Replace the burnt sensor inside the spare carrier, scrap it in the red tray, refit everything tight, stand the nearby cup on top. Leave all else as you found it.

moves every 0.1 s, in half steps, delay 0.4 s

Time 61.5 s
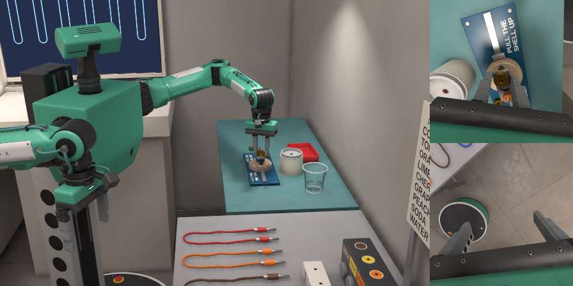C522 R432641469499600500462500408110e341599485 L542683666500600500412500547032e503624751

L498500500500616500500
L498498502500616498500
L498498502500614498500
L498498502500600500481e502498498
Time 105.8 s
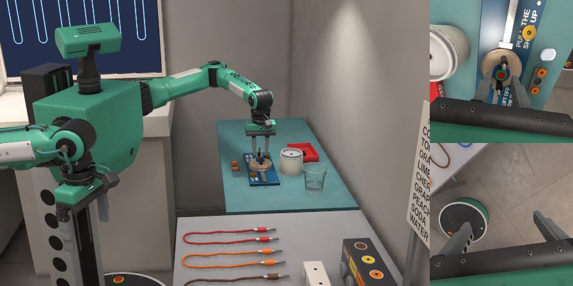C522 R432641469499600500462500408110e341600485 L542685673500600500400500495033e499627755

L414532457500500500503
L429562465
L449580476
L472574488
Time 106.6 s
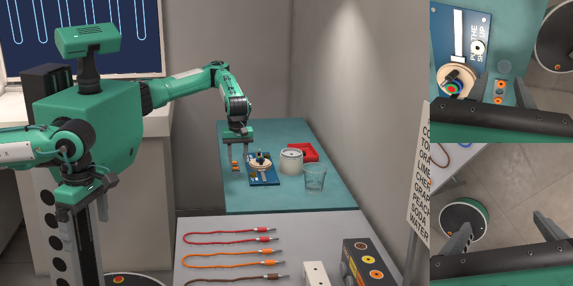C522 R432641468499600500462500408110e341600485 L519691661500600501400500495046e502626752

hold
hold
hold
L498508500500500500496
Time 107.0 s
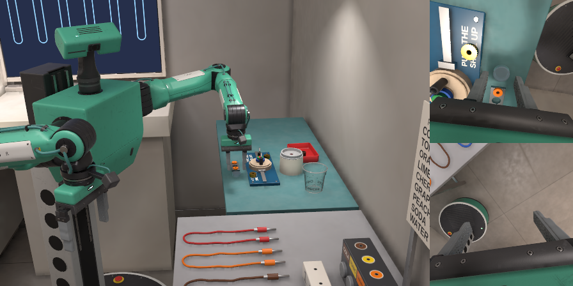C522 R432641469499600500462500408110e341600485 L519696661500600500400500495046e503629751

L498520500
L498528500
L500528502
L500518502
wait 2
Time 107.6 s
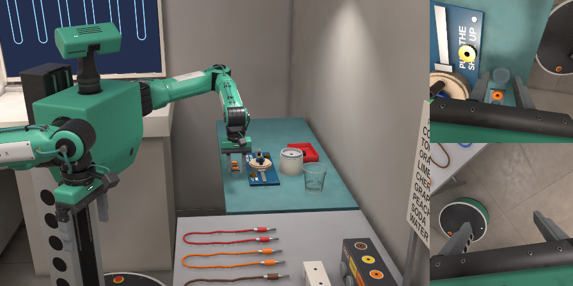C522 R432641469499600500462500408110e341600485 L519699661500600501400500495042e503630751

L498498502500500500460
L498498502500500500460
L498500502500500500469
hold
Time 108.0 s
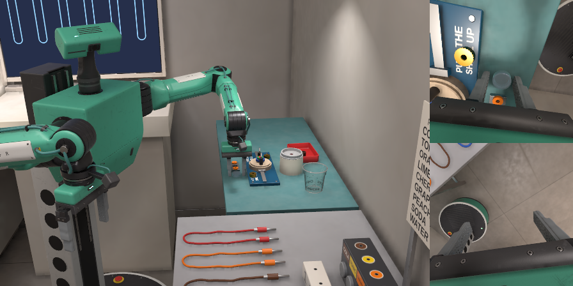C522 R432641469499600500462500408110e341600485 L519702661500600501400500495042e503632751

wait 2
L498476502
L500448502e498478500
L509420507e493466507
L523406515
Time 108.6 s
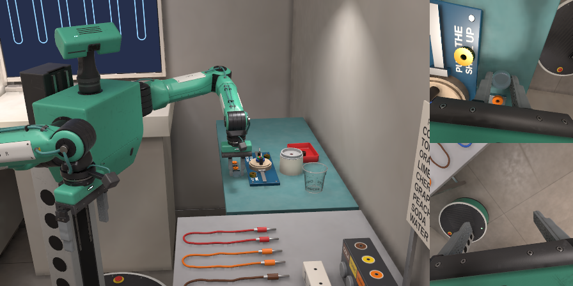C522 R432641469499600500462500408110e341600485 L519702661500600501400500495031e503632751

L545406527
L565422536
L582454543
L584486545
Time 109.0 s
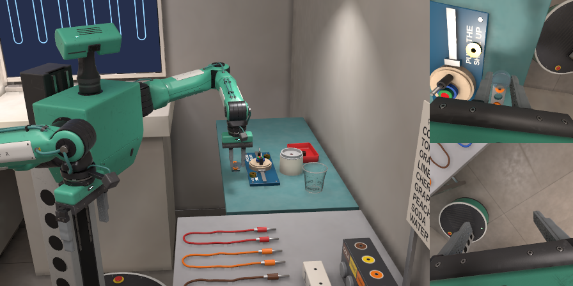C522 R432641469499600500462500408110e341600485 L520690662500600500400500495031e502628752

L565518536
L538538522
L516546510e502508500
L503542504e502508500
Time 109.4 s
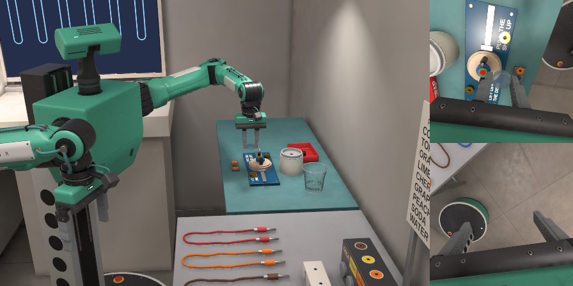C522 R432641469499600500462500408110e341600485 L535677669499600500400499495031e500624755

L498524500e502506500
Le503502495
hold
L498498502
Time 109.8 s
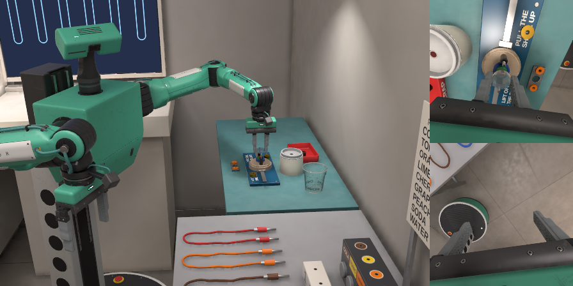C522 R432641469499600500462500408110e341600485 L542684673500600501400500495031e499626755

hold
hold
L498502500
L498504500
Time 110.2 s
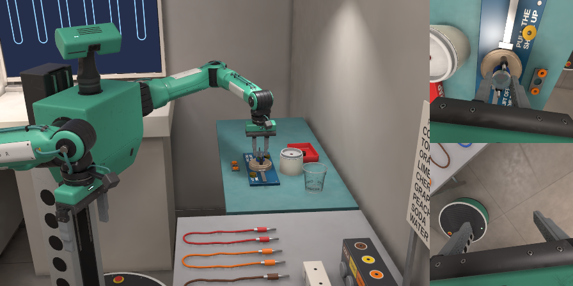C522 R432641469499600500462500408110e341600485 L542687673500600501400500495031e499627755

L500506500
L500508502
L498508502
L498508502
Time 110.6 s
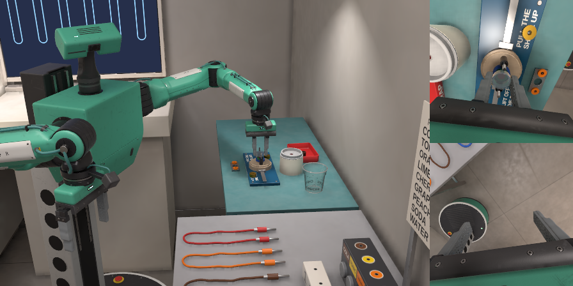C522 R432641469499600500462500408110e341600485 L542687673500600501400500495031e499627755

L498508500
L498508500
L498506500
hold
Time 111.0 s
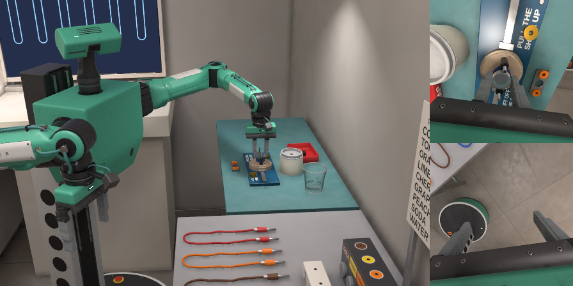C522 R432641469499600500462500408110e341600485 L542689673500600501400500495031e499627755

hold
L498500502500500500511
hold
hold
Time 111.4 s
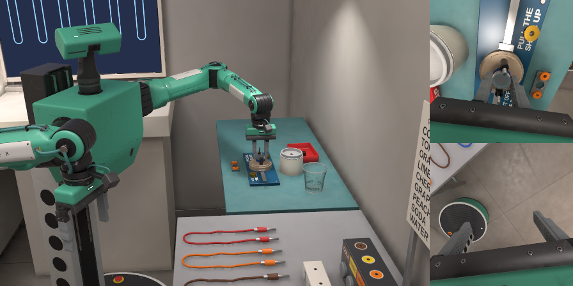C522 R432641469499600500462500408110e341600485 L542690673500600501400500495031e500628755

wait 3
L498476502
L498454502
L494440501
L484442503500500500503
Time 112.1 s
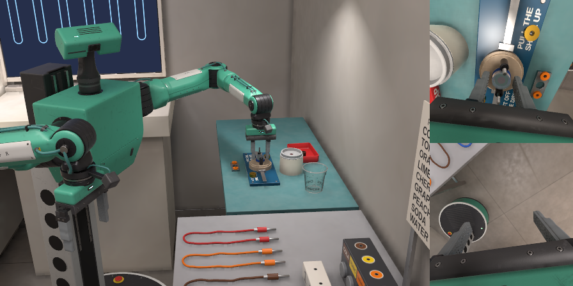C522 R432641469499600500462500408110e341600485 L542691673500600501400500495042e500628755

L457452511
L428470518e469490531
L410504521
L408536519
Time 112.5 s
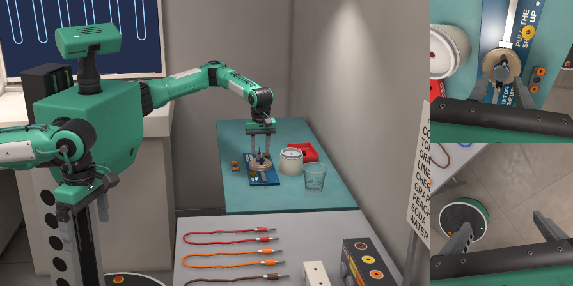C522 R432641469499600500462500408110e341600485 L542683673500600500400500495042e499626755

L428568516
L453584512
L475576506
L488554504
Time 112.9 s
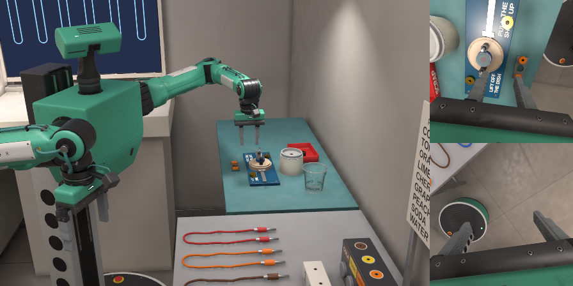C522 R432641469499600500462500408110e341599485 L529677676500600501400500495045e493625761

L496528501
hold
hold
hold
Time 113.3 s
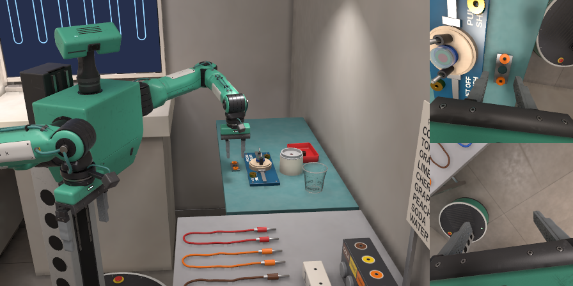C522 R432641469499600500462500408110e341599485 L518693678500600501400500495045e489630765

hold
L498510502500498500497
L498522502500496500500
L498528502500496500500
L500524500
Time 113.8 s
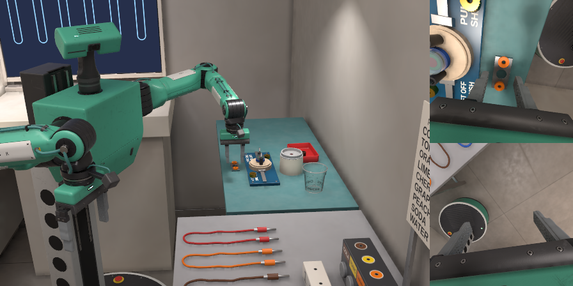C522 R432641469499600500462500408110e341599485 L518696678500600501400500495045e489631765

L498516500
hold
hold
L498498502500500500460
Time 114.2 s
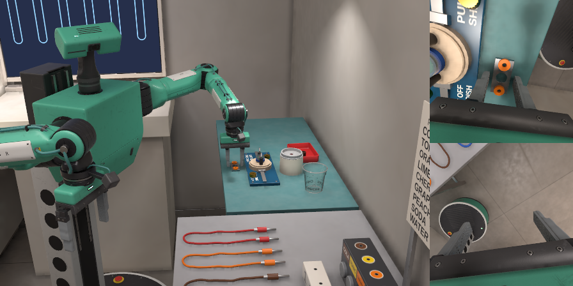C522 R432641469499600500462500408110e341599485 L518701678500600501400500493042e489632765

L498498502500500500460
L498498500500500500468
hold
hold
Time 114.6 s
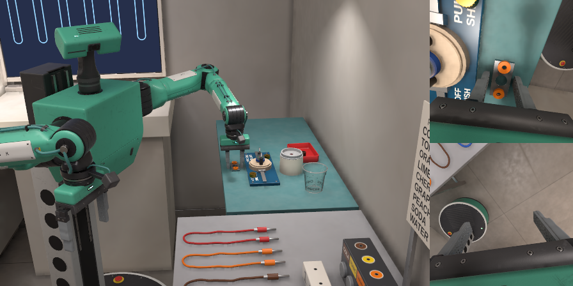C522 R432641469499600500462500408110e341599485 L518702678500600501400500493041e489632765

hold
L500478502
L500456502
L502438502e496480503
L506430499
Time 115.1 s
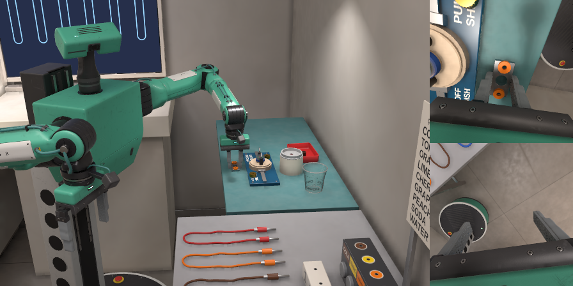C522 R432641469499600500462500408110e341599485 L518702678500600501400500493031e490632765

L516426497
L522430496500502500500
L534436495
L545444491
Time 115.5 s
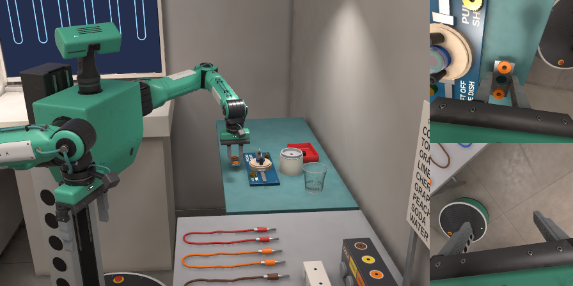C522 R432641469499600500462500408110e341599485 L518695678500600501400500493031e489630765

L557460489
L565478487e530484471
L565500487500502500500
L561516488
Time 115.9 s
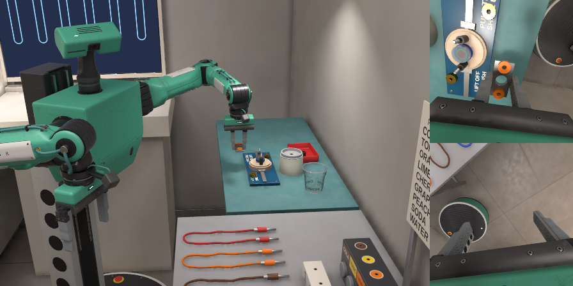C522 R432641469499600500462500408110e341599485 L523680677500600500400500494031e490627764

L541524493500502498500
L522524496
L506514499
hold
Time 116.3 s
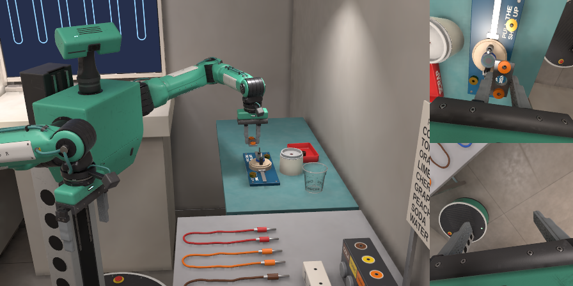C522 R432641469499600500462500408110e341600485 L536675674499600501400499494031e497624758

hold
L498498502
hold
hold
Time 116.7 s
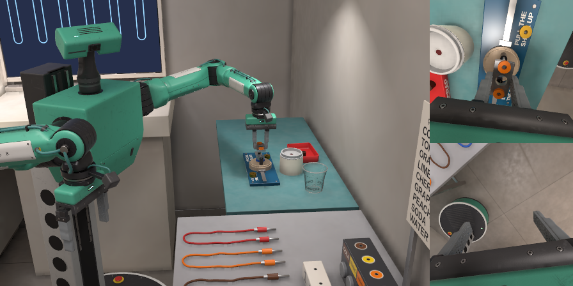C522 R432641469499600500462500408110e341600485 L542680673500600501400500495031e499625755

hold
L498496502
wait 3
L498502500
L498504500
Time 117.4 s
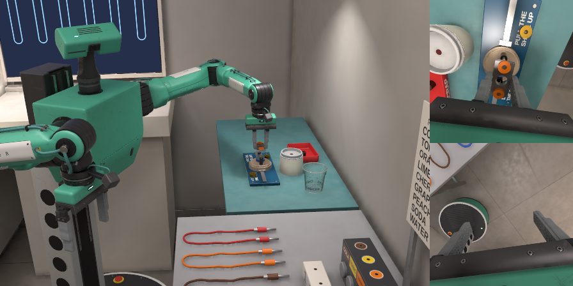C522 R432641469499600500462500408110e341600485 L542680673500600500400500495031e499625755

L498508500
L500508500
L500508500
L498508500
L498510500
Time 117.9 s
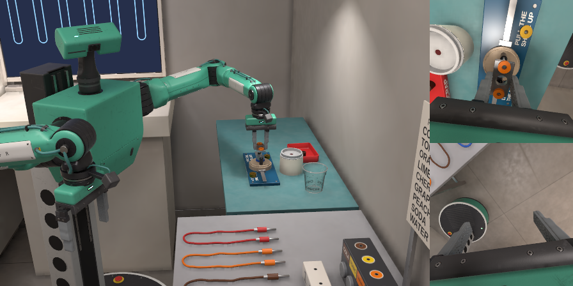C522 R432641469499600500462500408110e341600485 L542681673500600501400500495031e499625755

L498508502
L498508502
L498508502
L498510502
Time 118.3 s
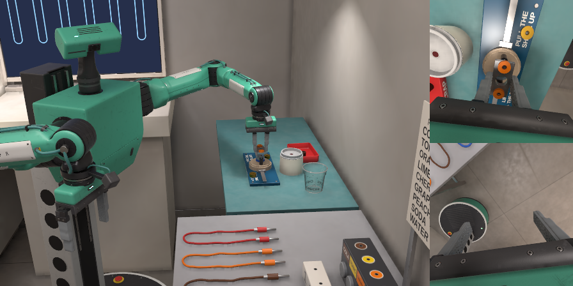C522 R432641469499600500462500408110e341600485 L542683673500600500400500495031e499626755

L498510500
L498508500
L498508500
L498506502
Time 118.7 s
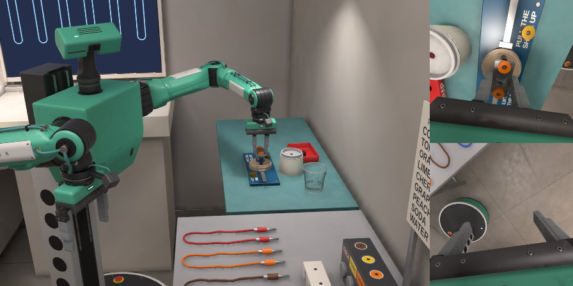C522 R432641469499600500462500408110e341600485 L542685673500600501400500495031e499627755

hold
hold
hold
L498500500500500500511
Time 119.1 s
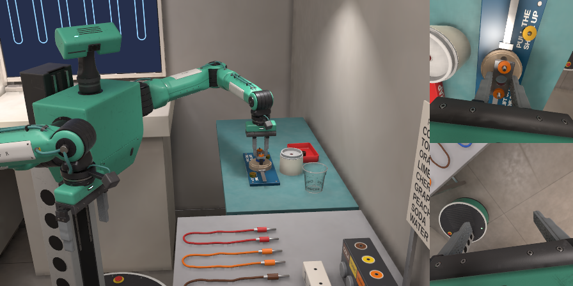C522 R432641469499600500462500408110e341600485 L542687673500600501400500495031e499627755

hold
hold
L498498502
hold
hold
